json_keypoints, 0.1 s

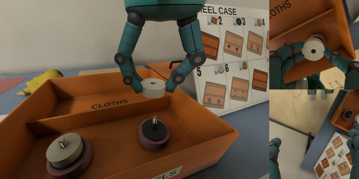R 293 -83 343, 0 0 -100, 0 100 0, 126, tips 0 -75 146, 12 74 147, -12 74 147. L 302 148 127, 1 1 -100, 56 -83 0, 35, tips 0 26 145, 12 -26 146, -12 -25 146. Base. Head 45 30. Camera 172 64 200, 61 61 -50, 71 -71 0
{"right": {"points": [293.3, -82.6, 462.6, 293.1, -155.8, 342.7, 293.4, -9.7, 342.5], "thumb": [0.0, -74.9, 145.6], "index": [11.5, 73.6, 146.7], "middle": [-11.5, 73.6, 146.7]}, "left": {"points": [300.9, 147.3, 246.7, 317.8, 125.2, 126.8, 287.0, 170.7, 126.7], "thumb": [0.0, 26.4, 145.2], "index": [11.5, -26.3, 146.4], "middle": [-11.5, -25.0, 146.3]}, "base": [0.0, 0.0, 0.000], "head": [0.786, 0.523]}

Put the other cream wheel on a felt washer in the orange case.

{"right": {"points": [293.3, -82.6, 462.7, 293.1, -155.8, 342.7, 293.3, -9.7, 342.6]}, "left": {"points": [291.9, 131.2, 232.7, 304.4, 115.1, 112.8, 282.1, 148.2, 112.7], "thumb": [0.0, 14.9, 141.7], "index": [11.5, -16.0, 144.2], "middle": [-11.5, -15.8, 144.2]}}
